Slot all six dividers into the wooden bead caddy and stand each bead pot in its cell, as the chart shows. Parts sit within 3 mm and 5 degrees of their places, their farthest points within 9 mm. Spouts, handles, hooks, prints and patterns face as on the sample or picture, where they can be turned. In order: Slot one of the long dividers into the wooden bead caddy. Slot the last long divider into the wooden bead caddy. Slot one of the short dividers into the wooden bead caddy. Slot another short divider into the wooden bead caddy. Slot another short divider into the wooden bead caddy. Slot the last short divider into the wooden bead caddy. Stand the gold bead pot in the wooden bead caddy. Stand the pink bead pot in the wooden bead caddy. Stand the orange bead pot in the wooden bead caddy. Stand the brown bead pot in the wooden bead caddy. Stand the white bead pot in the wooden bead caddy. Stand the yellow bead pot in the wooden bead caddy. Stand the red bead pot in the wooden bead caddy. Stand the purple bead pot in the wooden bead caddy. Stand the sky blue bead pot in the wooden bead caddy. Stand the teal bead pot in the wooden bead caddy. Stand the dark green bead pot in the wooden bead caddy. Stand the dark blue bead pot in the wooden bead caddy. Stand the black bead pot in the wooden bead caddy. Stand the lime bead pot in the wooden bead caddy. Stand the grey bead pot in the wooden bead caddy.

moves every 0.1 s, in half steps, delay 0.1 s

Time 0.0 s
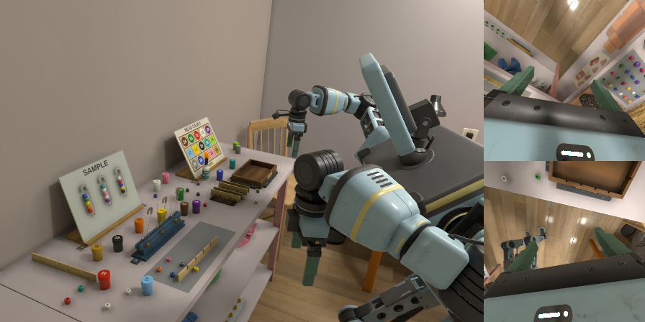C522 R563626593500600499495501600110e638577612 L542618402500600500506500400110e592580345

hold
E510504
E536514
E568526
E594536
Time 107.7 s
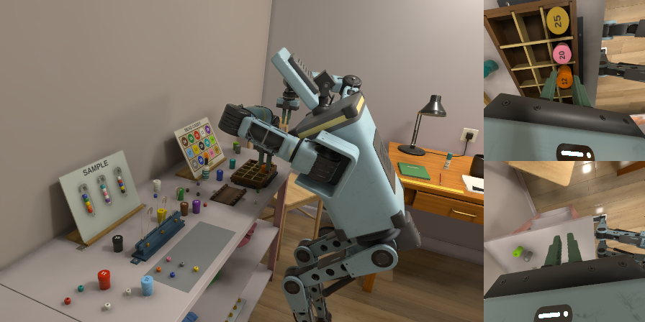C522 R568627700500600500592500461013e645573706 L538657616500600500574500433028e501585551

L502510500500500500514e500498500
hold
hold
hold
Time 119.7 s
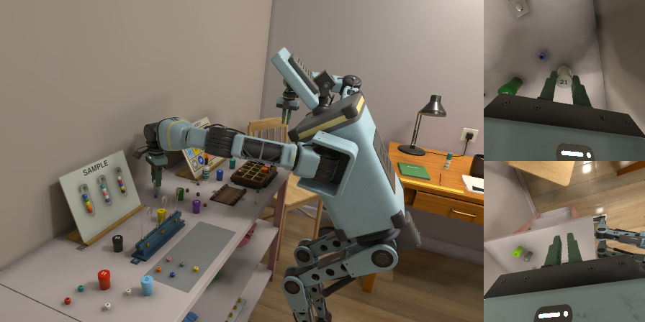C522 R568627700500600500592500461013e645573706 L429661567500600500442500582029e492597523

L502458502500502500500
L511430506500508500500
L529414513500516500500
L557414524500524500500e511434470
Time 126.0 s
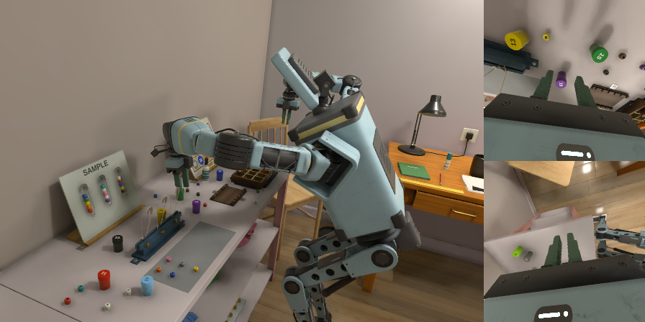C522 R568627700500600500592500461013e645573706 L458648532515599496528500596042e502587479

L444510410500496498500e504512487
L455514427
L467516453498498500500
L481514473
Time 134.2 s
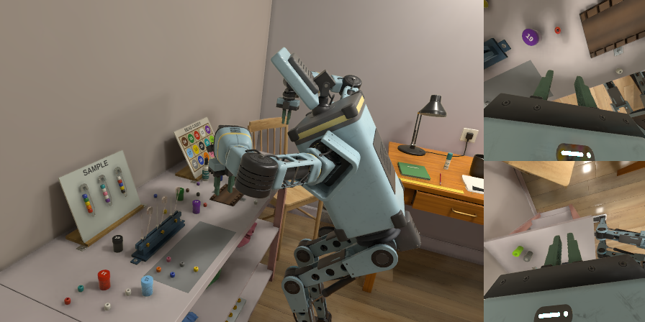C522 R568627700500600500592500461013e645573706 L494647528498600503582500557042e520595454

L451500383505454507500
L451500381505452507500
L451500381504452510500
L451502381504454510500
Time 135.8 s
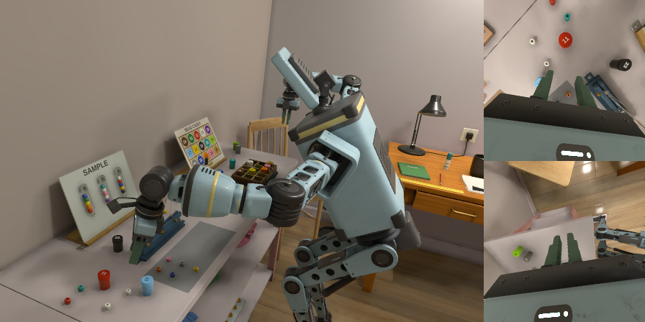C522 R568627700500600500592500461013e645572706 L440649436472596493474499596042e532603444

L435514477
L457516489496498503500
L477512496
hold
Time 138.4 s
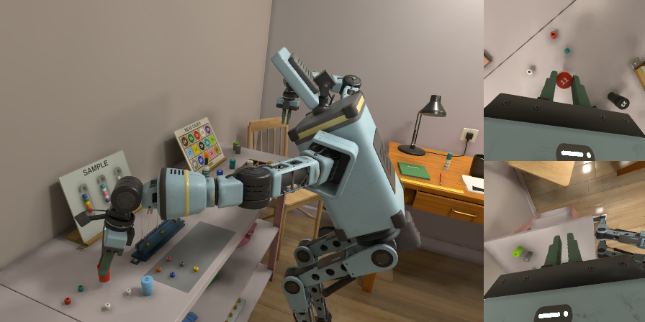C522 R568627700500600500592500461013e645572706 L426653431470595490469500595028e517601456

L546438545500514500500
L556456553502516498500
L562476566502518498500
L571494579502518498500
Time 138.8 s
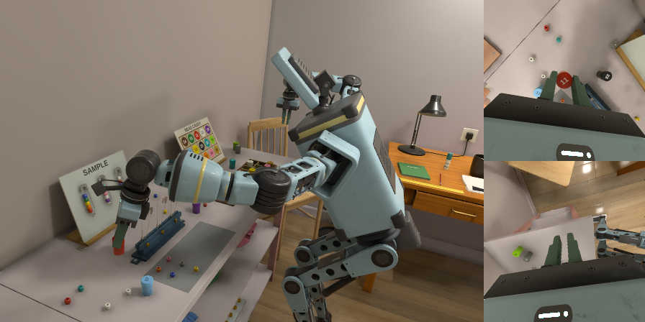C522 R568627700500600500592500461013e645572706 L435638439469595493480501598028e527600447

L575502592502522500500
L573504605502526500500
L569504614502528498500
L562504621502528498500
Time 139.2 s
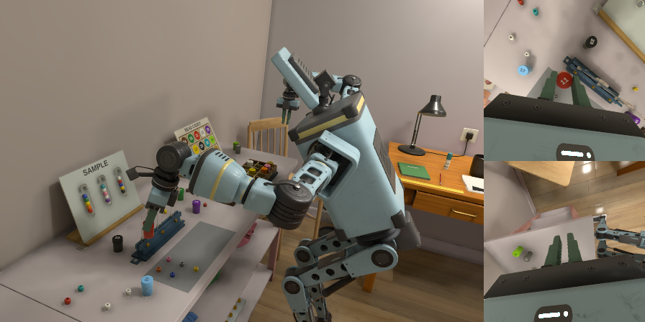C522 R568627700500600500592500461013e645572706 L450637458468595498495501600028e539605440

L556504624502528498500
L552502625502530498500
L550504625502530498500
L549504627502532498500
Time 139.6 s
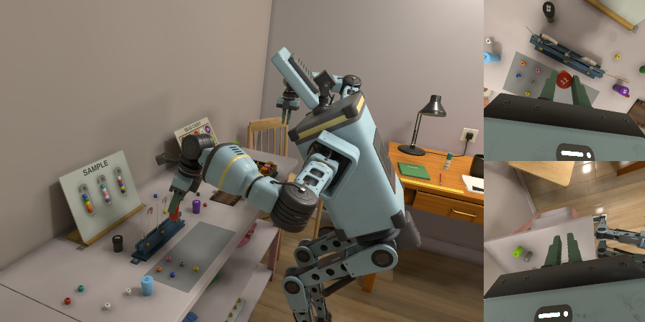C522 R568627700500600500592500461013e645572706 L462637483469595504516501599028e541605440

L549502627502532498500
L550502625502532498500
Re502500500 L550502623502532498500e451474531
L550502623502532500500e446466538
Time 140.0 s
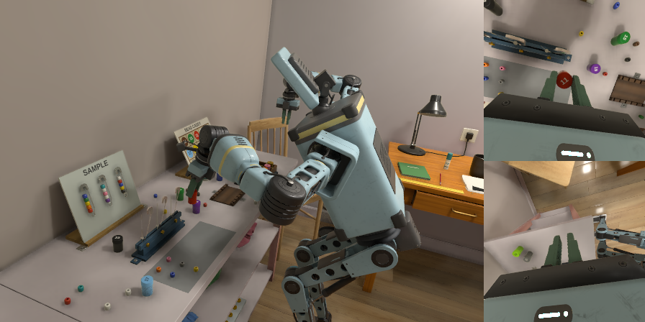C522 R568627700500600500592500461013e645572706 L472637510471595511538501592028e533603444

L550498625502532500500e439460547
L552502625502532498500
L550502623502530498500
L550502621500530500500
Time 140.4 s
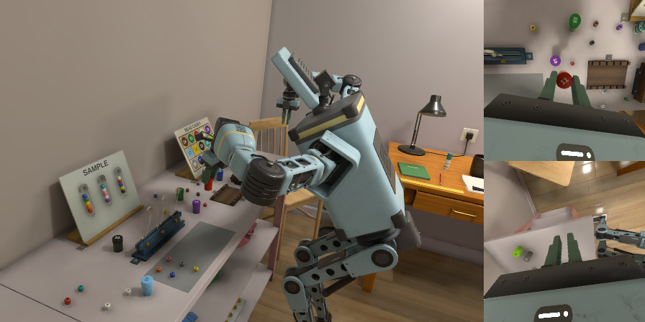C522 R568627700500600500592500461013e645572706 L482637536475595518559501581028e520595454

L550500621500530500500e434460587
L550500621502530500500e440460598
L550500621502528500500e444468609
L548500622502526500500e449476617
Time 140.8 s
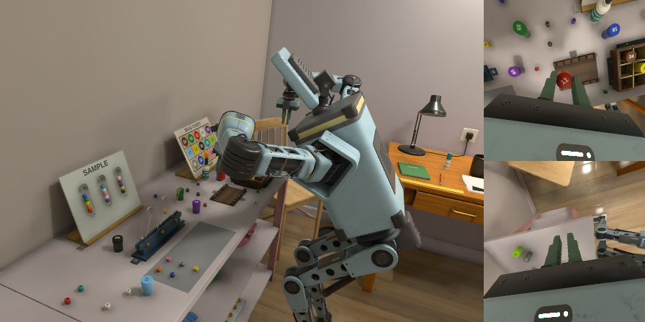C522 R568627700500600500592500461013e645572706 L493637562479595523575501566028e506587473

L548500622500526500500e458476619
L547498620500526500500e469480621
L549500619502524500500e479486623
L549504619502522500500e488494626
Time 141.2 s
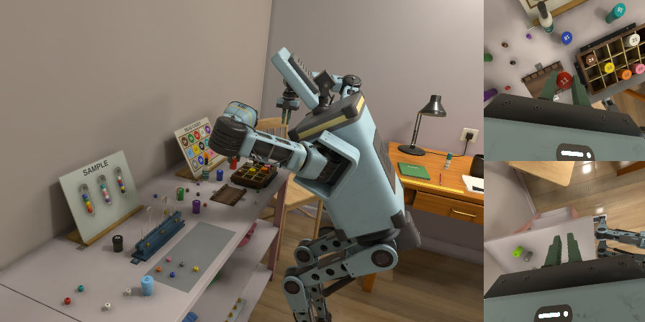C522 R568627700500600500592500461013e645572706 L504637589484595526586501550028e496582499

L547510620502520500500e496500625
L545518616502520500500e505504619
L537530595502516502500
L529540572500510502500
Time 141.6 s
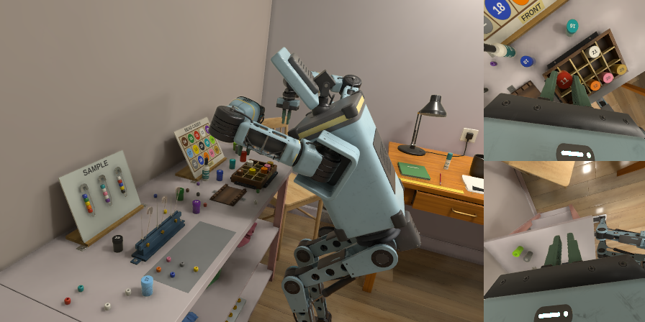C522 R568627700500600500592500461013e645572706 L513639611488595528593500538028e495581526

L518540544
L507536519
L501522504
hold
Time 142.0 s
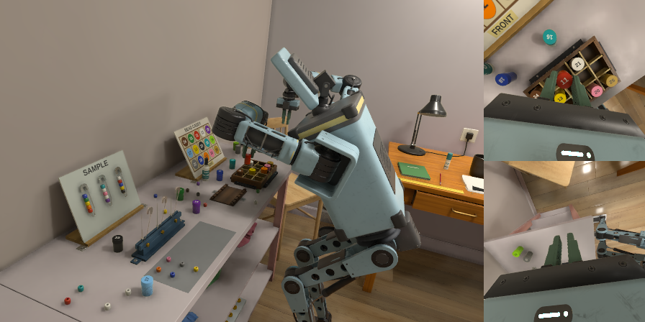C522 R568627700500600500592500461013e645572706 L519648625489595529595501532028e496585538

hold
hold
L498480500
L497462494500498500500
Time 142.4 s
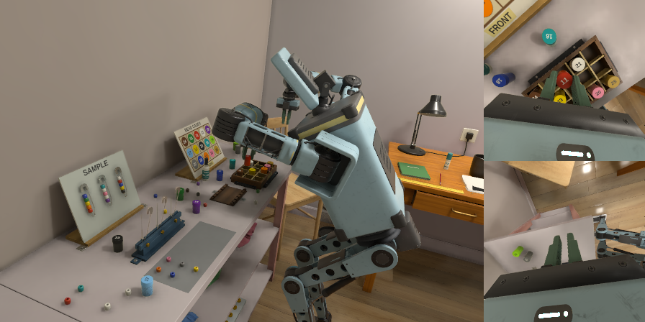C522 R568627700500600500592500461013e645572706 L519649625489595529595501532028e496586538

L488454466502492500500
L478458431502486500500
L466470400502480500500e493478402
L461486385500476500500e496484385
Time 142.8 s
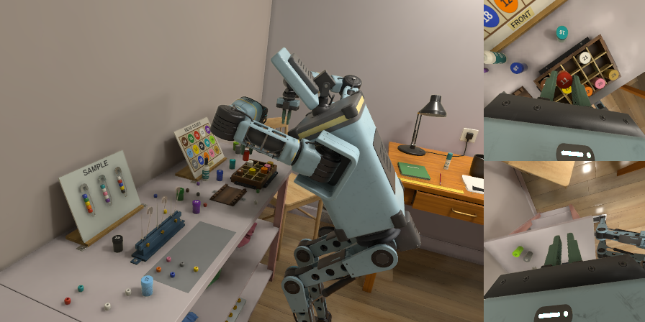C522 R568627700500600500592500461013e645572706 L515639615487595530592500539028e496582529

L458496379500472500500
L458500377500470500500
L458504375500470502500
L460506377500468502500e528514373
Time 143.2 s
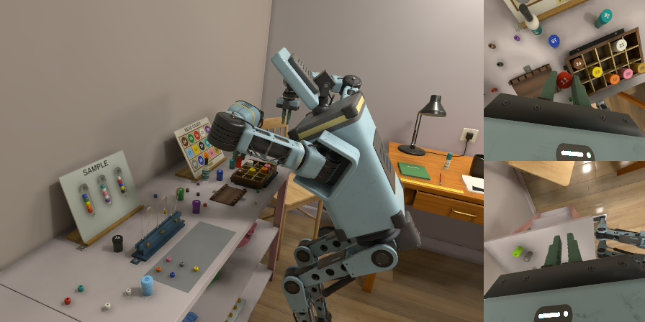C522 R568627700500600500592500461013e645572706 L506638589481594527582500557028e496581503

L460504377500466502500e540516379
L458502377500464502500e549522378
L458504377500464502500e557532386
L458504377500462502500e566538389
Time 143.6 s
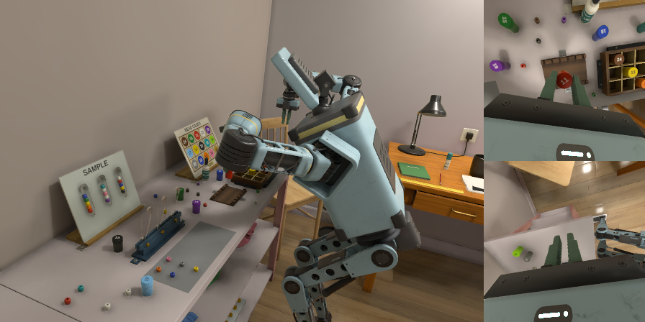C522 R568627700500600500592500461013e645572706 L497639563473594523565500576028e504585476

L458504377500462502500e572544400
L458504377500462502500e578544411
L458502377501462504500e582542423
L458502377501460504500
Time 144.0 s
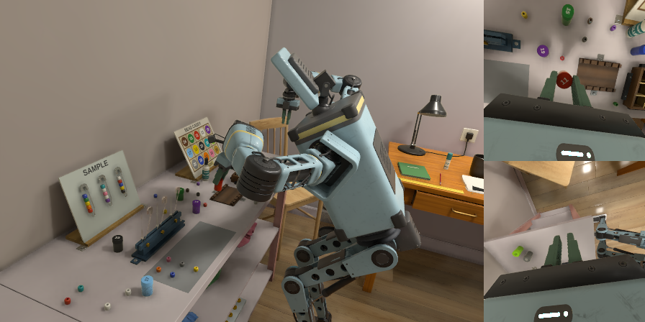C522 R568627700500600500592500461013e645572706 L489640536467593515542500591028e519594454

L458502375499460504500
L458504375498460502500
L458504377498460502500
L458502377499460504500
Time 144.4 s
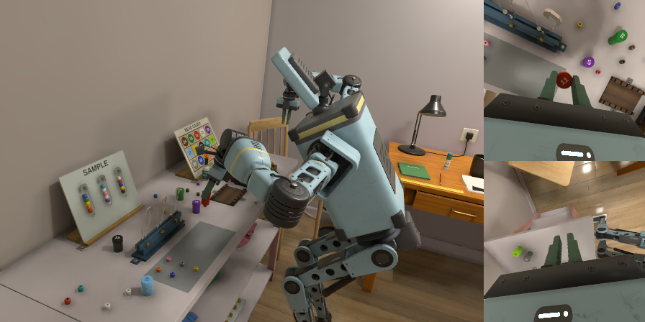C522 R568627700500600500592500461013e645572706 L480641509462592505513500599028e537604442

L458502375499462504500
L459502373499462504500
L460502375499462504500
L458502377499464504500e527514493
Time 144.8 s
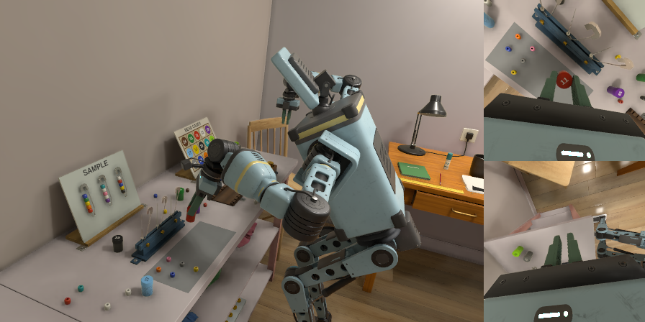C522 R568627700500600500592500461013e645572706 L472641482460591494485500599028e549609437

L452504378498464502500e508510499
L445504382498464502500
L432506390498468502500
L421508398497470505500
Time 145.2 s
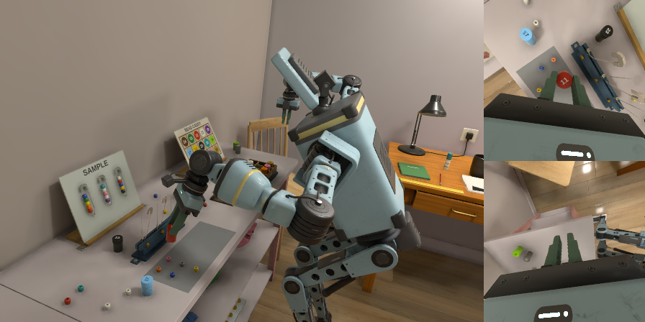C522 R568627700500600500592500461013e645572706 L463642459461591484462500593028e552611436

L407510411497470505500
L397512425496472503500
L396520439496474503500
L400528451496478503500
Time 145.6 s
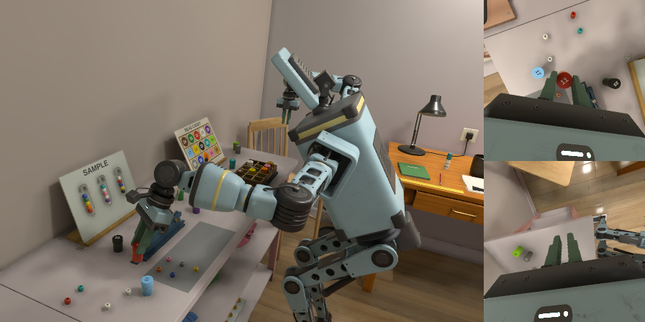C522 R568627700500600500592500461013e645572706 L442645438465590474441501581028e539606440

L416538462498484502500
L437548475498490502500e437492546
L461548487499494504500e460500529
L479538498e478504516
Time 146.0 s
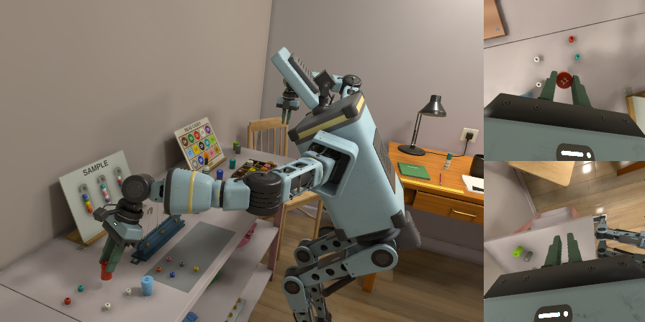C522 R568627700500600500592500461013e645572706 L427654429468590469432501573028e523603451

L492524501
hold
hold
hold
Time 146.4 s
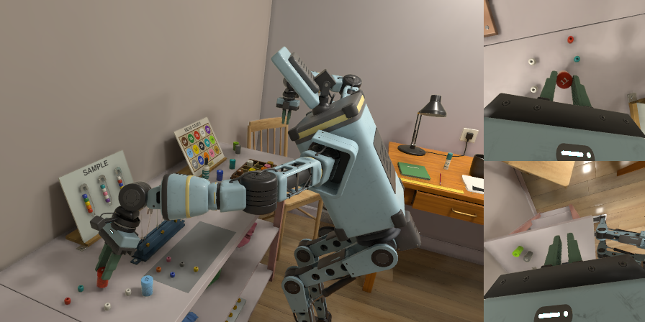C522 R568627700500600500592500461013e645572706 L425658429467589469432500573028e520604453

L498500502
hold
hold
L498500502
hold
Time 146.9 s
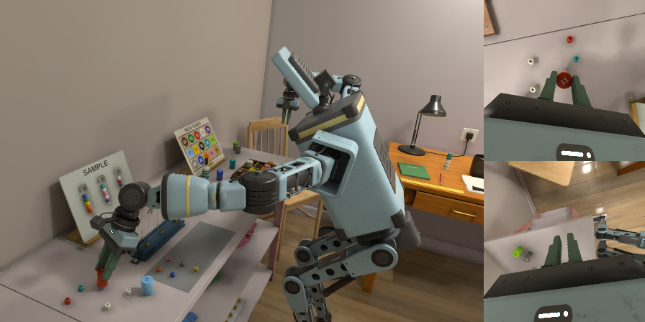C522 R568627700500600500592500461013e645572706 L425658429467589469432500573028e520604453

hold
hold
L500508500
L500516500
L500518500
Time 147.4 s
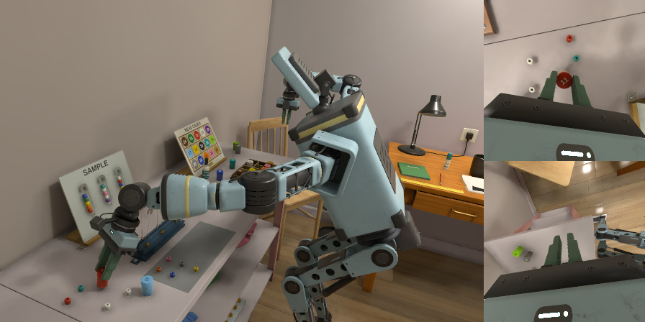C522 R568627700500600500592500461013e645572706 L425659430467589469432500573028e520604453

L500514500500500500517
L500510500
hold
hold
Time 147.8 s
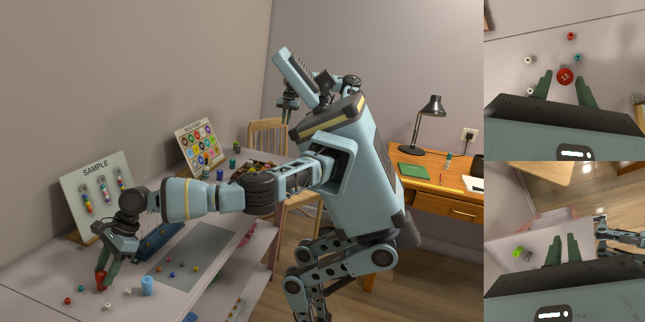C522 R568627700500600500592500461013e645572706 L425662430467589469432500573045e520605453

hold
L500500500
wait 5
L502500500
hold
hold
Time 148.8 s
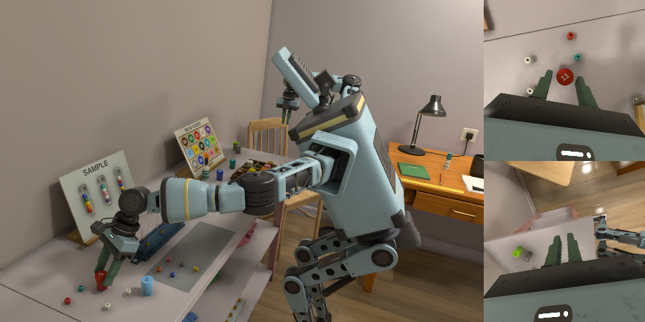C522 R568627700500600500592500461013e645572706 L425662430467589469432500573045e520605453

hold
L498488498500500498497
L495474497
L495464497502502500500
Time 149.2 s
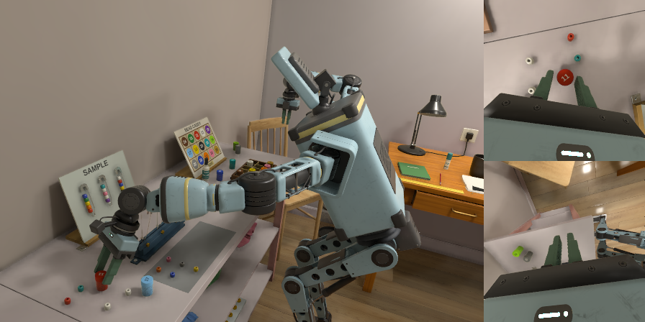C522 R568627700500600500592500461013e645572706 L425661429467589469432501573042e519604453

L497462496502502500500
L499468494
L497478496
L498490498
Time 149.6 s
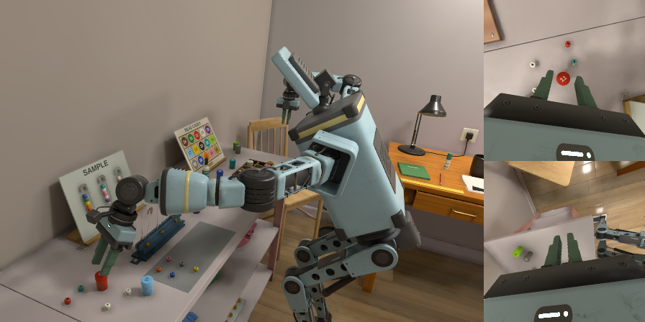C522 R568627700500600500592500461013e645572706 L424653428467590470433500574042e519603454

L498496500
hold
hold
L500520500
L500540500
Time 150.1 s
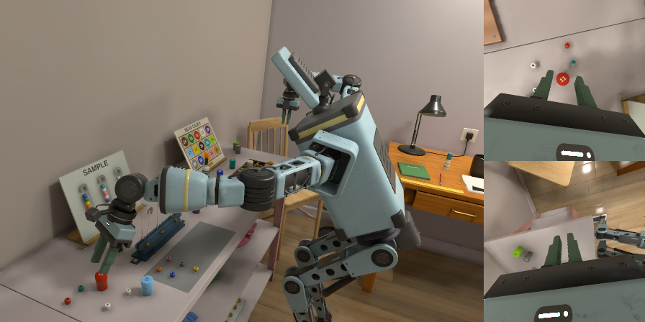C522 R568627700500600500592500461013e645572706 L424652429467590470432500574042e518602454

L502544500
L500532500
L500518500
L500506500
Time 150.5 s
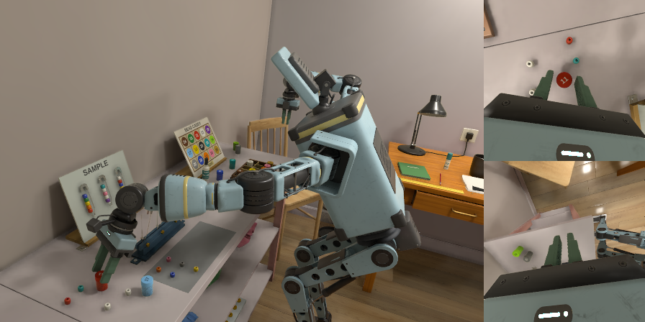C522 R568627700500600500592500461013e645572706 L424660428468590470432500574042e518604454

hold
L500500500502502500483
L500500500
L500500500500500500500
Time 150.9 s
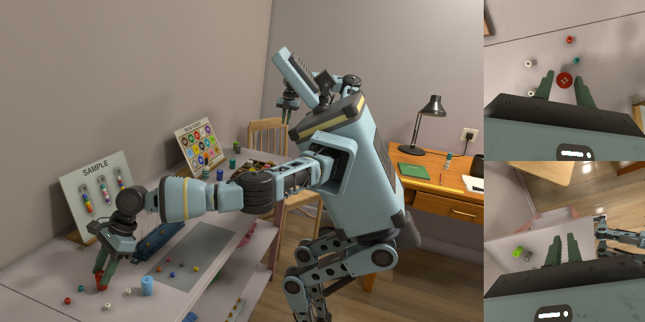C522 R568627700500600500592500461013e645572706 L424661428467590471433500574033e518605454

hold
hold
hold
L500480500500500500504
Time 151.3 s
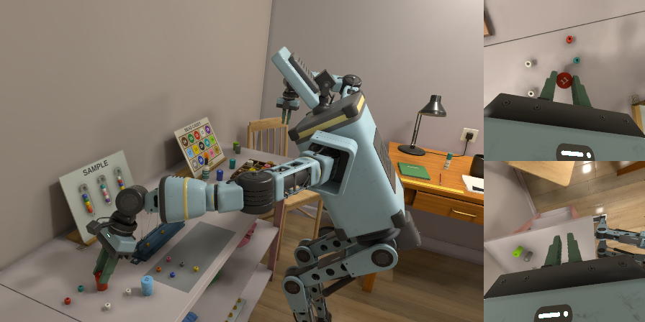C522 R568627700500600500592500461013e645572706 L424661428467590471433500574029e518605454

L502456502500502500500
L513430514500510500500
L527416528500516500500
L547424547500518500500
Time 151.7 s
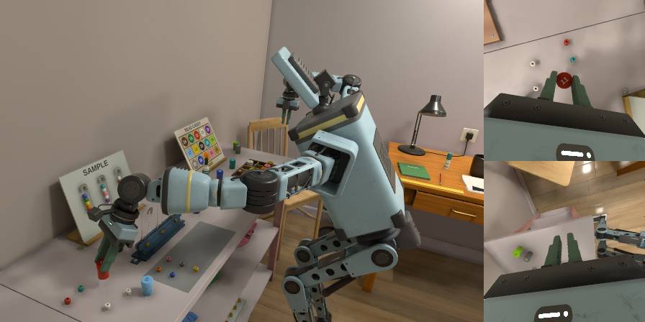C522 R568627700500600500592500461013e645572706 L426650431466590472436500577028e520603453

L561442560500520500500
L572460577500524498500
L579472592502528498500
L579480604502530498500e554520472
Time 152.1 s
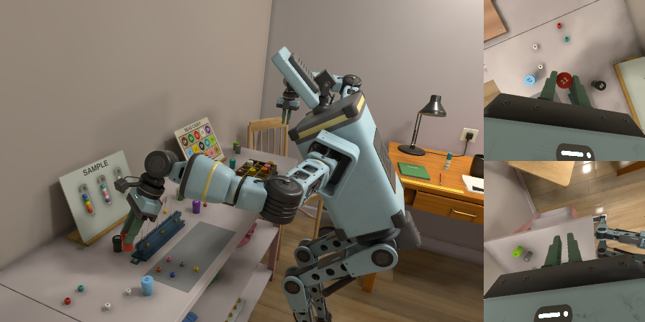C522 R568627700500600500592500461013e645572706 L439638444462589477450500586028e533603444

L574486611502532498500e541518481
L566492618502534498500e525512490
L558492624502534500500e510506496
L555496626502536498500
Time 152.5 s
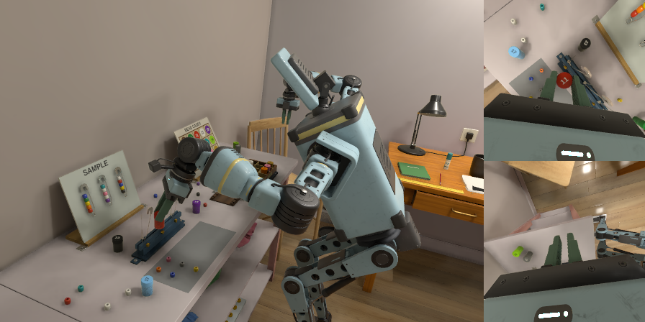C522 R568627700500600500592500461013e645573706 L454635468457589487471500596028e542606439

L551496627502538498500
L549496629502538498500
L549498629502538498500
L551498629502540500500e461480519
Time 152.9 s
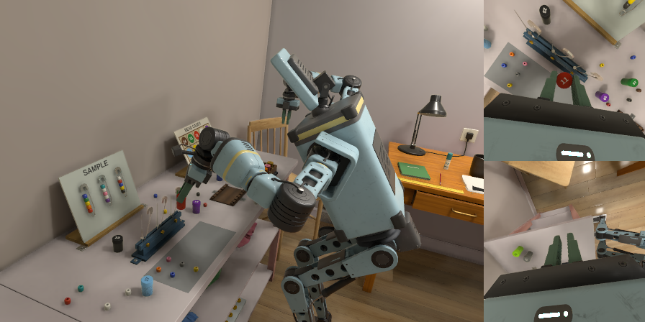C522 R568627700500600500592500461013e645573706 L465634495456590498498501600028e540606440

Re500498502 L551498629502540500500e457472524
L551496627502540498500e449466531
L553496629502540498500e440466541
L553498629500540498500e434464550
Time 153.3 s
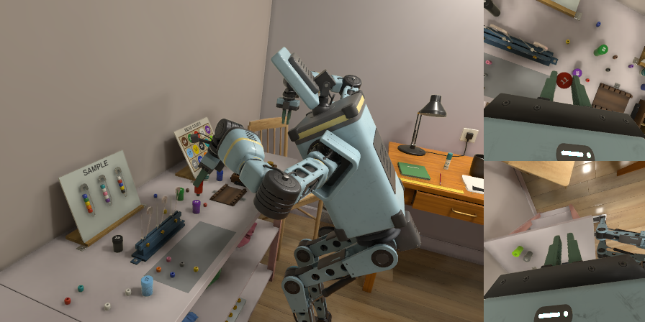C522 R568627700500600500592500461013e645572706 L475633522457590511527500596028e531600445

L551496627500540500500e432460561
L550494625502540500500e433460569
L552494623502538500500e435460579
L552496625502536498500e434460589
